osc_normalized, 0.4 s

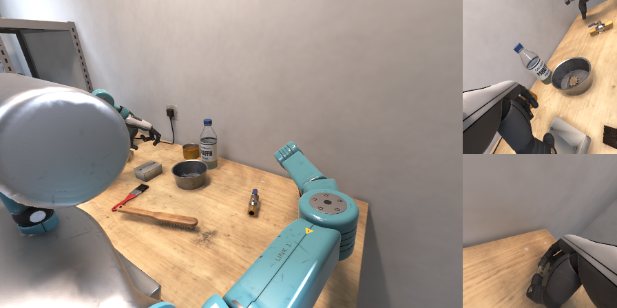R 732 -229 23, 20 9 -98, 42 -91 0, 6, tips 18 31 106, 18 60 108, 7 45 65. L 546 384 137, 0 0 -100, -91 42 0, 36, tips 15 -12 112, 15 -82 113, 6 -44 74. Camera 75 -318 501, 75 48 -45, 54 -84 0

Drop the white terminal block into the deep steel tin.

[-0.012, 0.047, 0.255, -0.025, -0.011, 0.144, 0.93, 0.000, 0.000, 0.000, 0.000, 0.000, 0.000, 0.000, 0.000, 0.000, 0.000, 0.000, 0.000, 0.000, 0.000, 0.000, 0.26, 0.000, 0.000, 0.000, 0.000, 0.000, 0.000, 0.000, 0.000, 0.000]
